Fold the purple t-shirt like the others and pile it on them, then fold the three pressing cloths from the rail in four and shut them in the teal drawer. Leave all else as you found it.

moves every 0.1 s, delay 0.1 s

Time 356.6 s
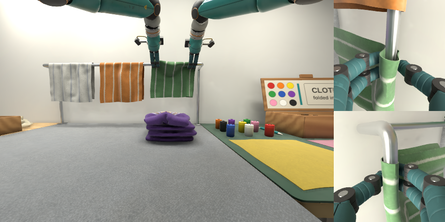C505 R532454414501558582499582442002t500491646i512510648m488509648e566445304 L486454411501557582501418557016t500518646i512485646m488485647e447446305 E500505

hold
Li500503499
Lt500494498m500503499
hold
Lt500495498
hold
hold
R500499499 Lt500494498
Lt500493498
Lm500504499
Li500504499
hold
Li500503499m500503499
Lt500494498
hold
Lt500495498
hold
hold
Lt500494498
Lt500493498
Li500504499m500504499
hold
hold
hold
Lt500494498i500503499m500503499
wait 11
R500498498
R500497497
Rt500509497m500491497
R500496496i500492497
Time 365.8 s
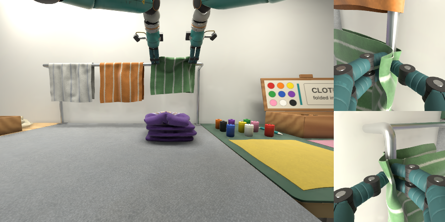C505 R532449407501557582499582443000t500492643i512509645m488510645e572443303 L486451408501557582501418557000t500508644i512491645m488492646e443445305 E500505

Rt500504499
R500499499 L500499499
hold
R500499499m500495498 L500499499
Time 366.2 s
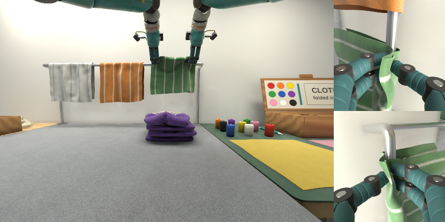C505 R532449407501557582499582443000t500492644i512509645m488510646e573443302 L486451407501557582501418557000t500508644i512491645m488491646e443445305 E500505

R500499499t500505498
R500499499 L500500499
R500499498 L500499498
R500499498i500495498 L500499498
R500498498 L500498498
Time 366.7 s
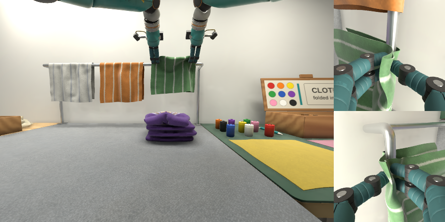C505 R532448406501557582499582443000t500493644i512509646m488510646e573442302 L486451407501557582501418557000t500508644i512491645m488491646e442444305 E500505

R500498497 L500498497i500504499
R500498497 L500497496
R500498497 L500497497m500505498
R500498498 L500498498
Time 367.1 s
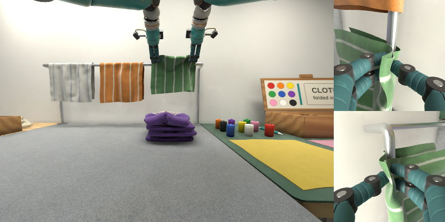C505 R532448405501558582499582442000t500493644i512509645m488510646e574442302 L486450405501557582501418557000t500508644i512491646m488491646e441444304 E500505

L500500499i500505498
hold
hold
hold
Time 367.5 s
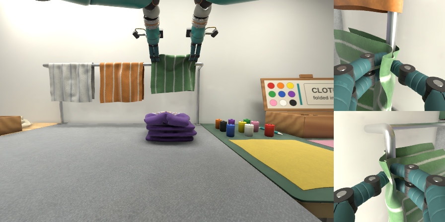C505 R532447405501558582499582442000t500493644i512509645m488510646e574442302 L486449405501557582501418557000t500508644i512491646m488492646e441444304 E500505

hold
R500501500
hold
hold
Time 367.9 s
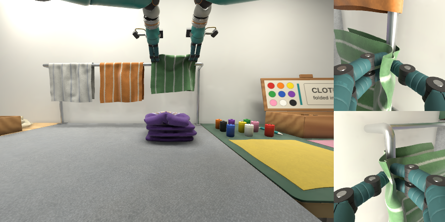C505 R532447405501558582499582442000t500493644i512509645m488510646e574442302 L486449405501557582501418557000t500508644i512491646m488492646e441444304 E500505

hold
hold
hold
hold
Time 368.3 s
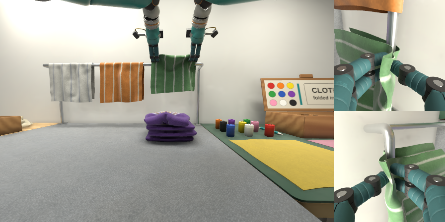C505 R532447405501558582499582442000t500493644i512509645m488510646e574442302 L486449405501557582501418557000t500508644i512491646m488492646e441444304 E500505

hold
hold
hold
hold
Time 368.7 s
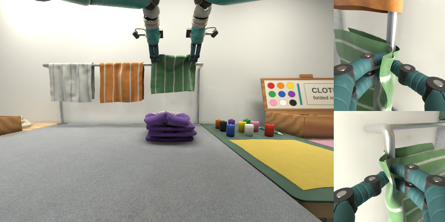C505 R532448405501558582499582442000t500493644i512509645m488510646e574442302 L486449405501557582501418557000t500508644i512491646m488492646e441444304 E500505

hold
hold
hold
hold
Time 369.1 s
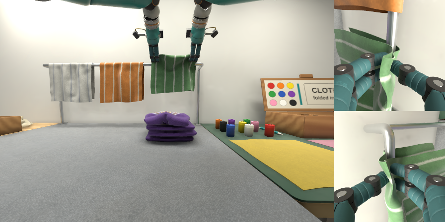C505 R532447405501558582499582442000t500493644i512509645m488510646e574442302 L486449405501557582501418557000t500508644i512491646m488492646e441444304 E500505

hold
hold
hold
R500495496501500500500t500506497i500494498m500493498 L500494496501500500500t500493498i500506498m500506498
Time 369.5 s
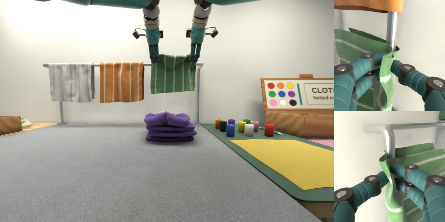C505 R532447405501558582499582442000t500493644i512509645m488510646e574442302 L486449405501557582501418557000t500508644i512491646m488492646e441444304 E500505

R500489492t500511495i500491496m500490496 L499489492t500488495i500509496m500510496
R500485489502500500500i500490496m500489496 L499486489502500500500t500488494i500510495
R500486488t500512494 L499485489t500487494i500511496m500511495
R501487487502500500500 L499485488501500500500
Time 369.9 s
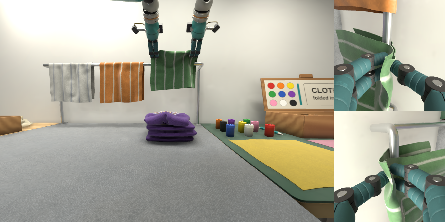C505 R532442401501556583499583444000t500493644i512508645m488509646e577440300 L486444401501555583501417555000t500508644i512492646m488491646e438442303 E500505

R500486487 L500485487502500500500
R501484485502501500500m500489495 L499484485502500500500i500511495m500512495
R499483483 L499483483502500500500
R500481482501500500500 L499481482
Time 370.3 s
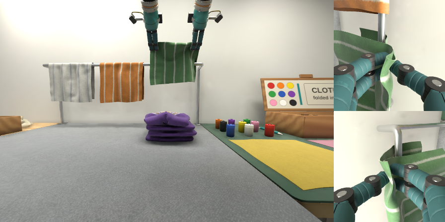C505 R532435394501553585499585447000t500493644i512508645m488509646e581437298 L486437395501553585501415553000t500508644i512492646m488491646e434438302 E500505

R501480481 L500481481
R501479479e506487491 L499479479
R500480477e506486490 L499479478
R500483477 L499483477
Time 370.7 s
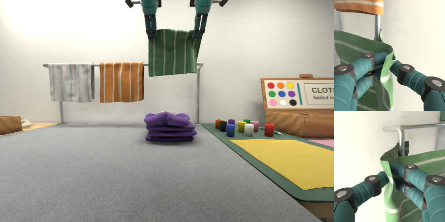C505 R532426385501553585499585447000t500493644i512508645m488509646e583432294 L485428386501553585501415553000t500508644i512492646m488492646e431434299 E500505

R500488477 L499487476
R500493476498500500500 L500493476498500500500
R499497476496500500500 L500497476496500500500
R500499477496500500500 L500499477495500500500e493492493
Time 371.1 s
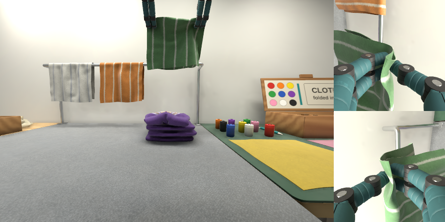C505 R532423374501555584499584445000t500493644i512508645m488509646e586429291 L485424375501555584501416555000t500508644i512492646m488492646e428431297 E500505

R500501478496500500500 L500501478495500500500e494493494
R500502478495500500500 L500502479496500500500
R500502479495500500500 L499502479496500500500
R499502481496500500500 L500502480496500500500
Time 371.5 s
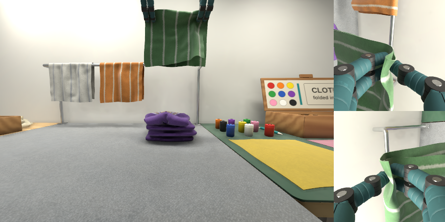C505 R532424365501560580499580440000t500493644i512508645m488509646e589428289 L485425366501560580501420560000t500508644i512492646m488491646e425428295 E500505

R500502482496500500500 L500503482496500500500
R500504483496500500500 L500504483496500500500
R500505484497500500500 L499504485497500500500
R500503490 L500503490498500500500
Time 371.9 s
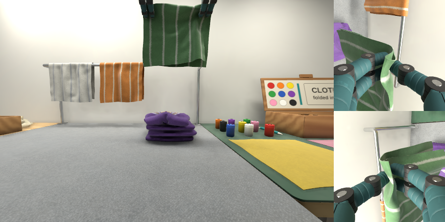C505 R532425357501564577499577436000t500493644i512508645m488509646e591427288 L485426358501563577501423563000t500508644i512492646m488491646e423428294 E500505

hold
hold
hold
hold
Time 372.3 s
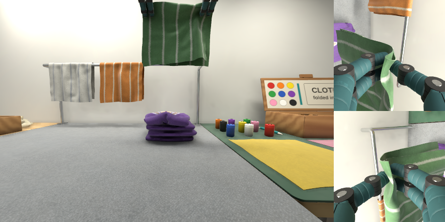C505 R532425356501564577499577436000t500493644i512508645m488509646e591427288 L485427357501564577501423564000t500508644i512492646m488491646e423428294 E500505

hold
hold
hold
hold
